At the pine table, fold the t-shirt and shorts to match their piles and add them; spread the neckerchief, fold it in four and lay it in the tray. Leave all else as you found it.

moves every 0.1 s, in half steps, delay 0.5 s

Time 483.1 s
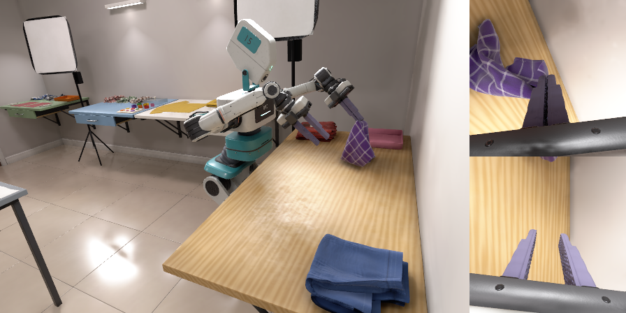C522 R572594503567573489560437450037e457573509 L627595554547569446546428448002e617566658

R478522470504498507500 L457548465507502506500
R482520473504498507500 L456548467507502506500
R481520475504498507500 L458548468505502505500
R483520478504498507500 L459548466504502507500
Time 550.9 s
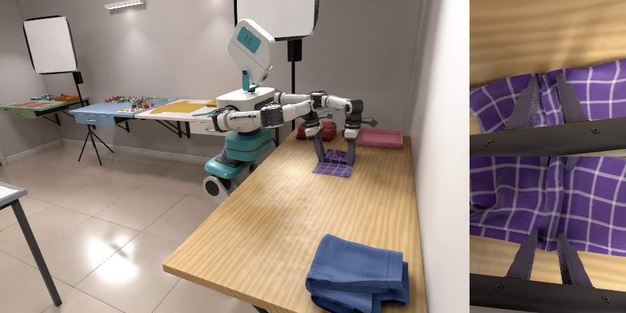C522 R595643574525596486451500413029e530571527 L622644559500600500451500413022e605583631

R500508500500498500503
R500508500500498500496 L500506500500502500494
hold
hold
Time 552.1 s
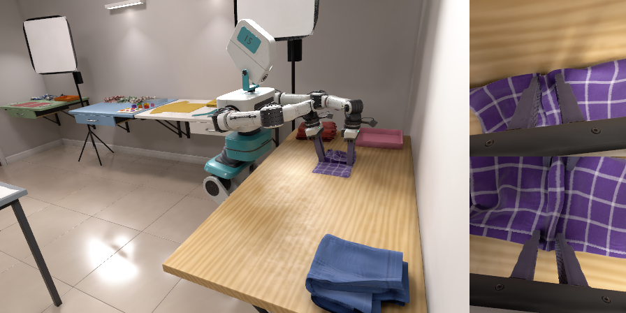C522 R595643574524596487451500413025e530571527 L622644559500600500451500413025e605583632

hold
R498508500500500502497 L500506498500500500497
hold
R500508500500500500495 L500508500500500500495
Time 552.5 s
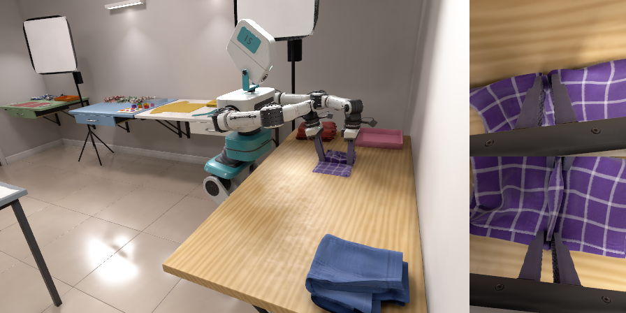C522 R595643574525596486451500413014e530571527 L622644559500600500451500413014e605583632

hold
hold
hold
hold
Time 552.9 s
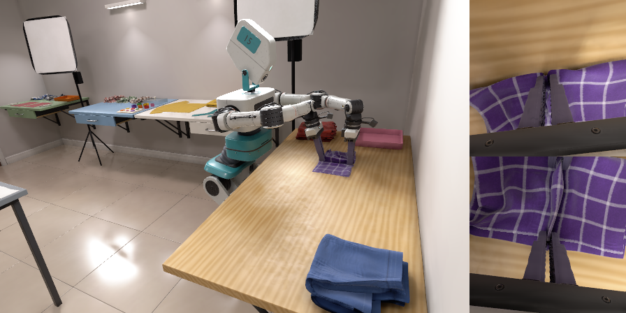C522 R595643574525596487451500413006e530571527 L622644559500600500451500413008e605583632

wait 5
R499492498 L500492500
R499474498501500502500 L500474500
R500452500 L500452498
R500440500500502502500 L500438500
R502434499498500501500 L502434500500498502500
R502434499495498503500 L502434500497496503500
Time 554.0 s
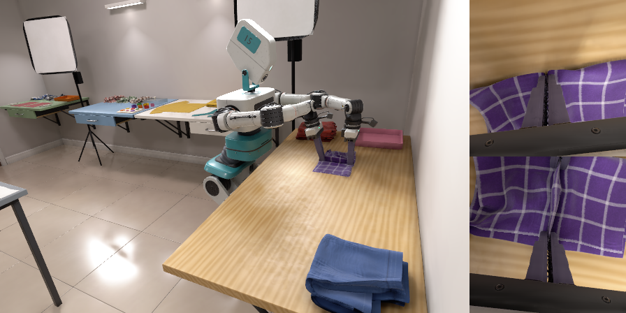C522 R595643574525596487451501413003e530571526 L622644559500600500451500413003e605582632

R503434497493494503500 L503434503495494503500
R503436497491490504500 L509436504493492504500
R506438493488486506500 L515438508488488506500
R510442490486484507500 L517440508487484505500
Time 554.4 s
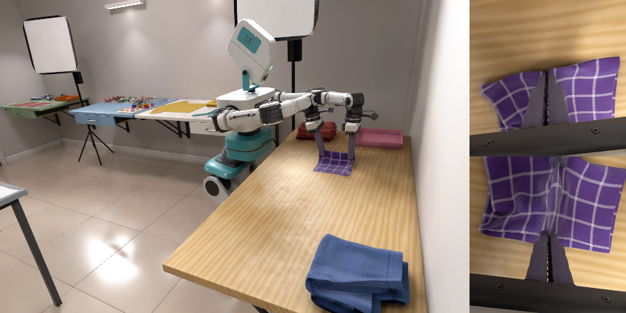C522 R595632574523596487451500413003e529565528 L623633559500600500451500413003e603576630

R513450489484482507500 L521450509484480507500
R516460485482478506500 L523462507482478506500
R520470484483476504500 L527470508482478506500
R522474485483478504500 L527472508485478505500
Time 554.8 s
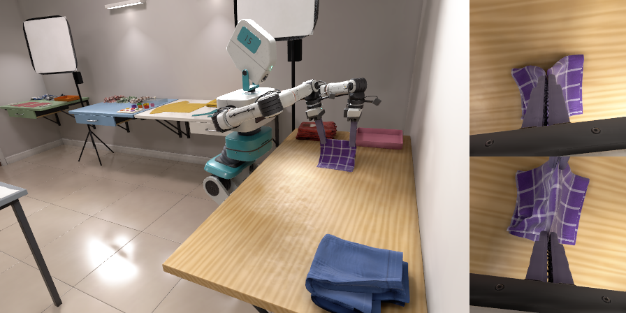C522 R596618573522596483456494410003e529558532 L624619559497600495456494410003e603569633

R522478483483478504500 L527476506483476504500
R524478483483478502500 L529480507483476504500
R526480484483478502500 L531482507483478504500
R528482484481476502500 L529482507481478502500
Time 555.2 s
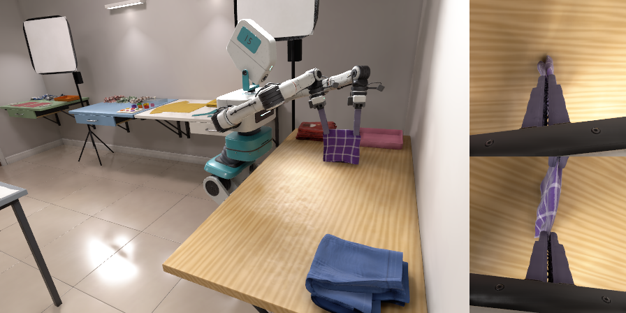C522 R599607571520595474471481406003e531553537 L629608561494598482471481406003e609567641

R531482482482476500500 L531482507481478502500
R531482482482478500500 L531484507481478502500
R533486481482478500500 L532486505482478500500
R535486481482478498500 L534486506482478498500
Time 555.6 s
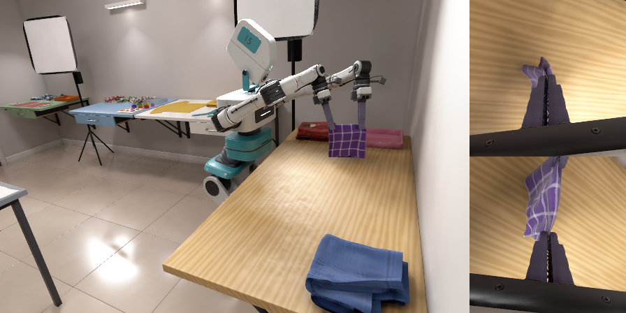C522 R604602567523591466488468406003e533551541 L635603563496595468489468406003e614567651

R537488482482478498500 L534486504482478498500
R539488480482478498500 L534488504482478498500
R540488478482478496500 L534490504482478498500
R540490478482476496500 L534490504482478496500
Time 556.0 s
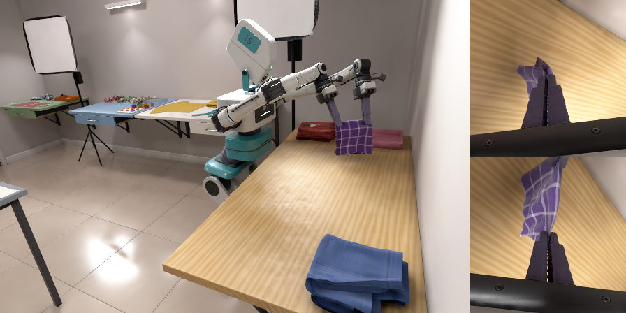C522 R611598563529586458505455411003e534549544 L642599565501589455505455411003e619570661

R542492479482476496500 L536490504483478494500
R546492478483478494500 L538492503483476494500
R548492478483478492500 L540494503485476494500
R548494478485476492500 L540494503485476494500
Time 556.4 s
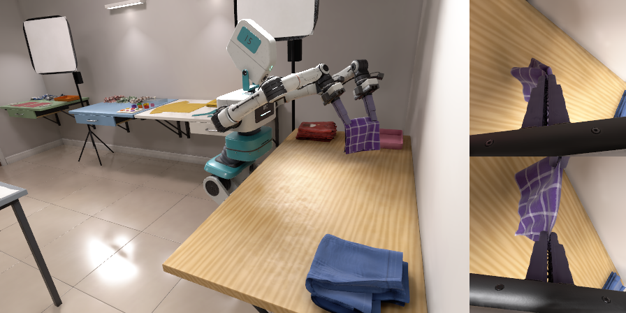C522 R620595558537580452519443420003e535549545 L650596566511582444519443420003e621572669

R550494479485476492500 L539492501485476492500
R552494479485476492500 L539494501486478491500
R550496481488478491500 L536496502488480491500
R543498483490482491500 L531498501489482493500
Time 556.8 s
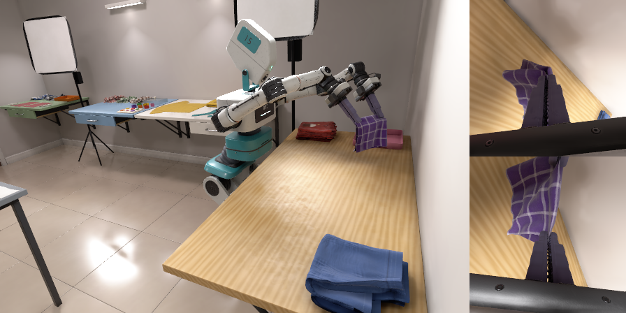C522 R628594554547572450529433431003e535550545 L657594566523574437528433431003e622574675

R532496487491486494500 L523498499491486496500
R520498492495490497500 L516498502495490497500
R509500496 L508498502497494497500
R502500499
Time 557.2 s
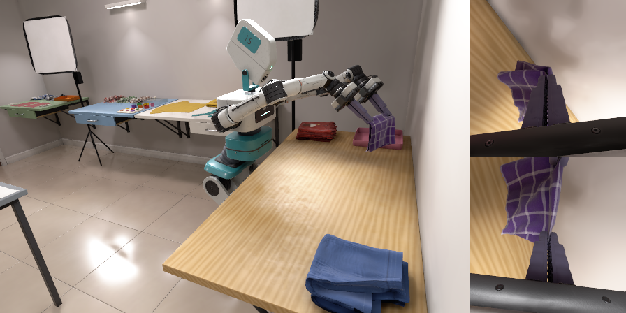C522 R641592549561563452537424447003e535553542 L667593567540564435536423447003e623577679

hold
hold
hold
hold
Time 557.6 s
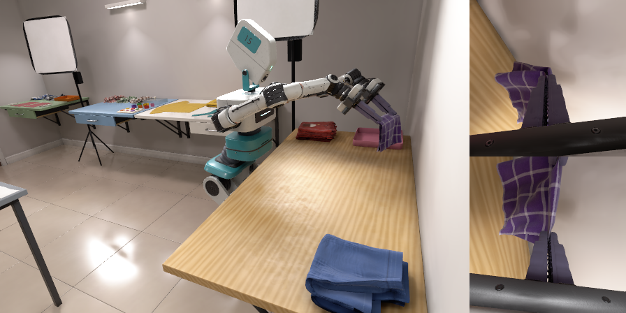C522 R647592547568558455538420454003e535554541 L671593567548560436538420454003e623577679

hold
hold
hold
hold
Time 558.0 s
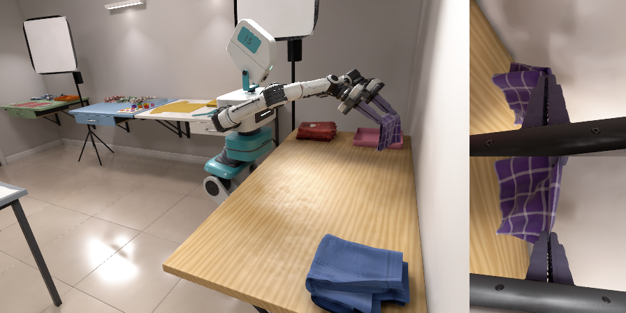C522 R647592546568558455538420454003e535555541 L671592567549559436538419455003e623578679

hold
hold
hold
hold
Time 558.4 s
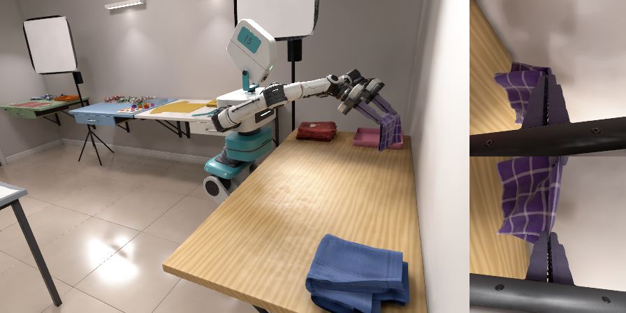C522 R647592546568558455538420454003e535555541 L671592567549559436538419455003e623578679

B500500501
B500500509
B500500523
R501500502498500500500 L501500502 B500500539
L503500505 B500500553
R501500504 B500500562
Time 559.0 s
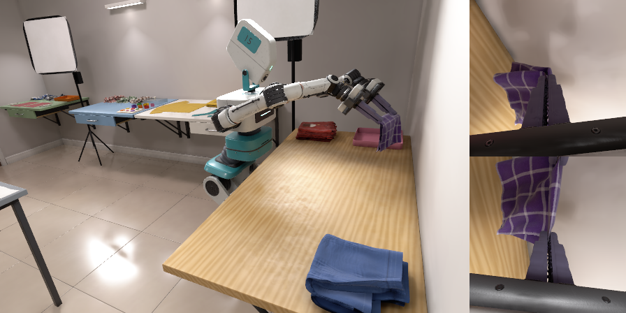C522 R647592546568558455538420454003e535555541 L671592567549559436538419455003e623578680

B500500566
L500500502 B500500565
B500500560
B500500551
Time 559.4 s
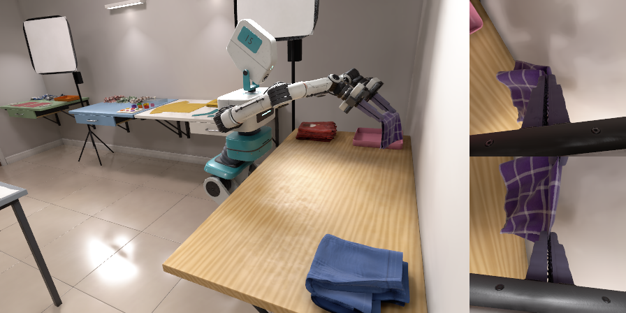C522 R655592560572558461542419458003e546555545 L677592582555559440542419459003e618578693

L500500498 B500500539
L501500496 B500500524
R499500496
R499500494 L499500496
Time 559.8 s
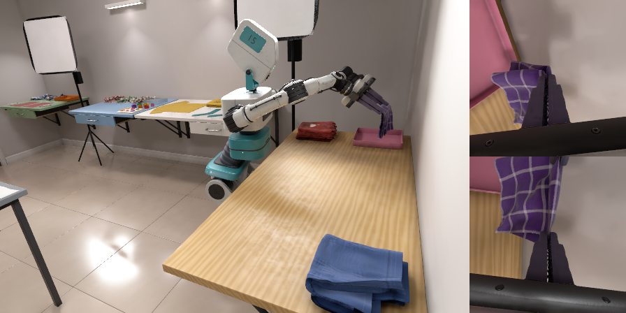C522 R668592592578558476550419468003e564555556 L685592619565559452549419468003e605578715

hold
hold
hold
R500500500 L500500500
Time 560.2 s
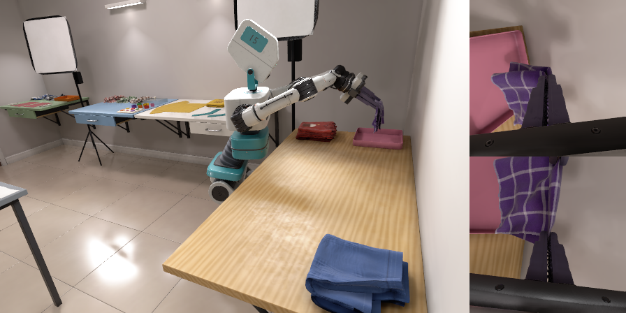C522 R672592610580557484553419473003e570554562 L686592638570559459552419473003e598578723

hold
hold
hold
hold
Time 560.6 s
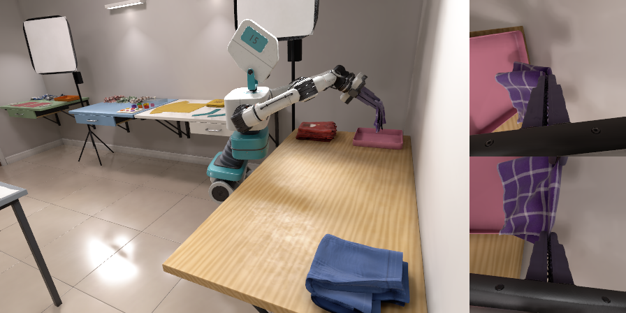C522 R672592609580557484552419473003e570554561 L686593636570559459552419473003e599578722

hold
hold
hold
hold
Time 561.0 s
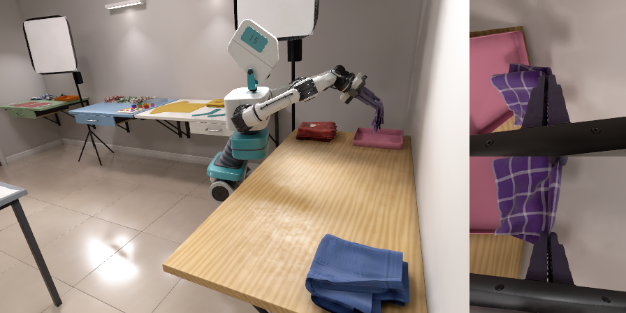C522 R672592609580557484552419473003e570554561 L686593637570559459552419473003e599578723

hold
hold
hold
hold
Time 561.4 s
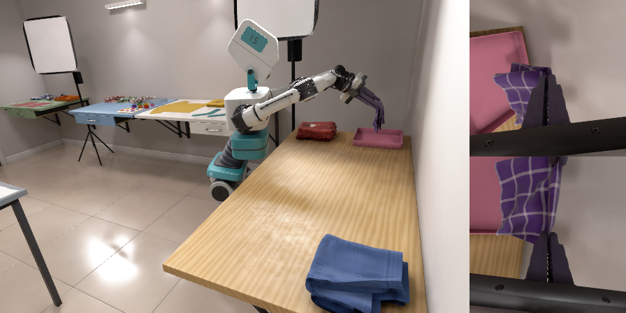C522 R672592609580557484552419473003e570554561 L686593637570559459552419473003e599578723

hold
hold
hold
hold
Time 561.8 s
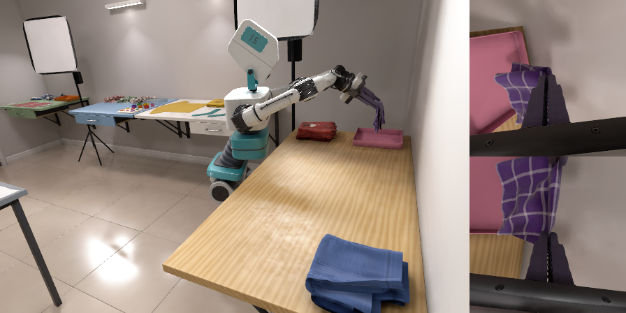C522 R672592609580557484552419473003e570554561 L686593637570559459552419473003e599578723

hold
hold
hold
hold
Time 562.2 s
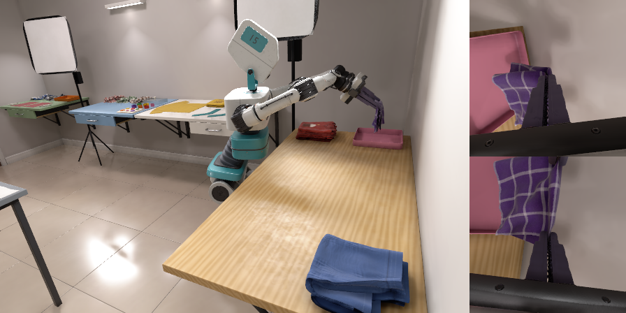C522 R672592609580557484552419473003e570554561 L686593637570559459552419473003e599578723

hold
hold
hold
hold
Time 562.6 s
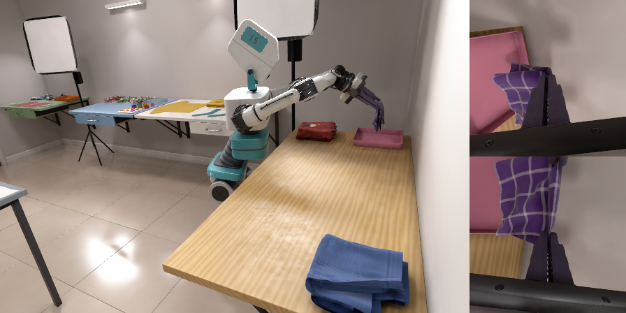C522 R672592609580557484552419473003e570554561 L686593637570559459552419473003e599578723

R511500498 L511500498
R522500495499500498500 L521500497499500498500
R532502493499500496500 L532502493
R541502493499500496500 L541504493499500496500
R543506491497500495500 L543506491499500496500
R543508493497498495500 L543506491497498495500
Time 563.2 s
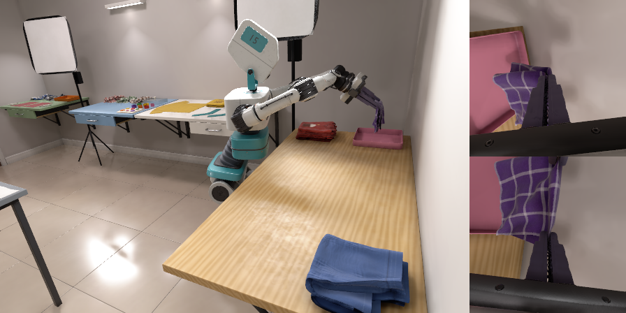C522 R672592609580557484552419473003e570555561 L687592636570559459552419473003e599578722

R541506491499498496500 L543506491497498495500
R541508491499500496500 L543508491497500493500
R541512491497500493500 L541512491
R539516493 L541516491499500496500
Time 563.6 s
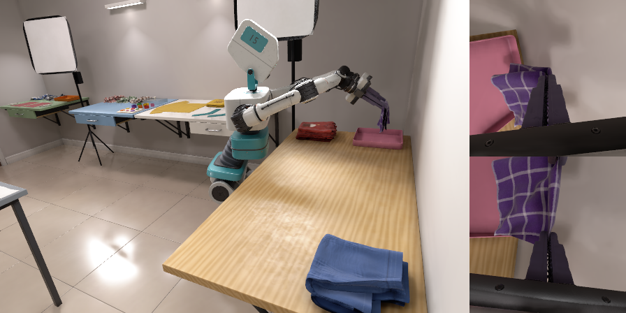C522 R681593607582555483550418474003e573558565 L695593635571557458550418474003e601579717

R537518490497500495500 L537520490497500495500
R533524491497500495500 L533526491497498495500
R526532494 L526532494499498496500
R518538494499500498500 L518536494
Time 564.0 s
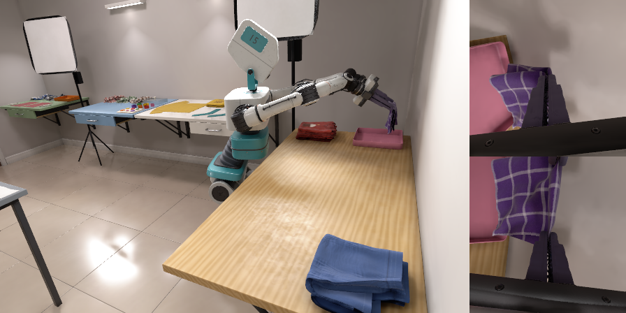C522 R690595605584552483548416475003e575563570 L705595633573554458548416475003e602580710

R511540498 L511540498
R502540500502500500500 L501542502
R488534506503500505500 L488534507501500504500
R475526511503500507500 L477524511503500507500
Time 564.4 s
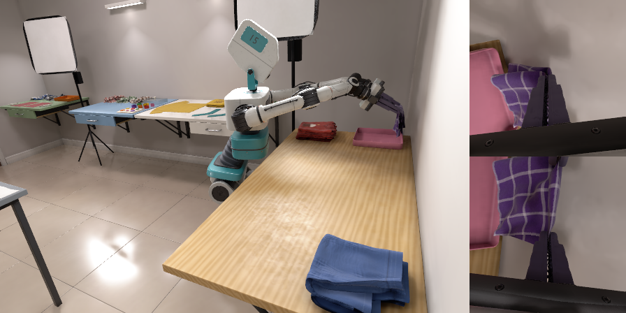C522 R697600603585550482545414476003e577568574 L712601631575551457545414477003e603584704

R465516517503500507500 L467516517504500507500
R461508518504500507500 L463510520504500507500
R461508520504500507500 L460508522503500507500
R461512520504500509500 L460512522504500509500
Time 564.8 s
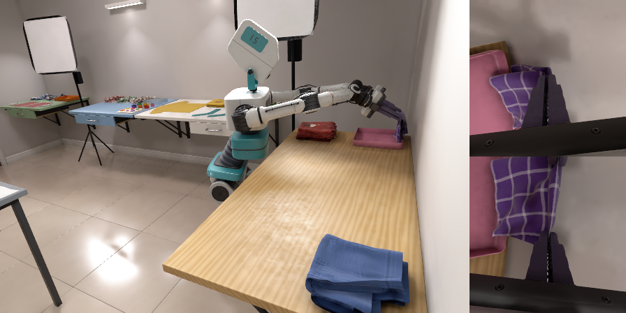C522 R698609603585550483546414476003e578572574 L712610631574552458546414476003e603588705

R463516520504500511500 L463516520506500512500e491492531
R463516520506500512500 L463516520506500512500e491490529
R463520520506500512500 L463520520506502512500
R463524518505500513500 L463526518505502513500
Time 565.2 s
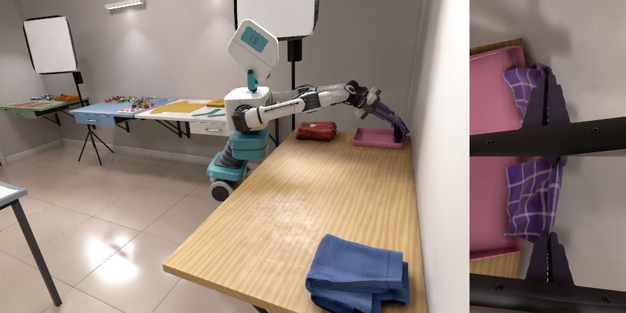C522 R690612607582555485550417474003e577570569 L704612635572556459550417474003e602588713

R465528519507500514500 L465528517507500514500
R467530517507500514500 L465530517507500514500
R468534515507500514500 L467532517507500514500
R470534516507500514500 L472534516507500514500
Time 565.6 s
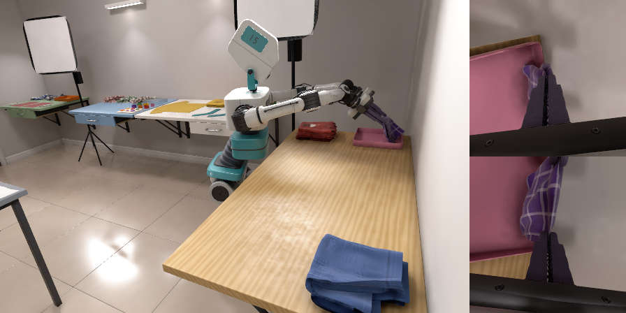C522 R681615612578562487556423471003e576569567 L696616640567563461556423470003e600587720

R472536514509500516500 L472536514509500516500
R472540514508500518500 L472538514510500519500
R475542513508500518500 L475540513510500519500
R476540513510500519500 L479540512510500517500
